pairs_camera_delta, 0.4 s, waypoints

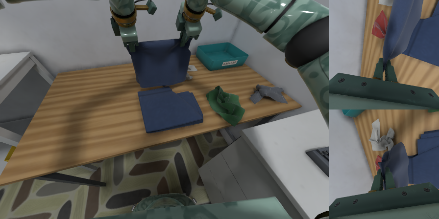R 76 -297 481, -12 14 98, 24 97 -10, 9. L -132 -253 445, -13 14 98, 22 97 -11, 8. Base. Head -5 52. Camera 1245, 0 -62 -79

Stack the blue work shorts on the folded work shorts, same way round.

R: position x=+23 y=+118 z=+1 rotation rx=-1.5 ry=-0.1 rz=-0.2 grip=-3 | L: position x=+25 y=+117 z=+1 rotation rx=-1.6 ry=+0.7 rz=-0.1 grip=-2 | base forward=+0 left=+0 turn_left=+0.0
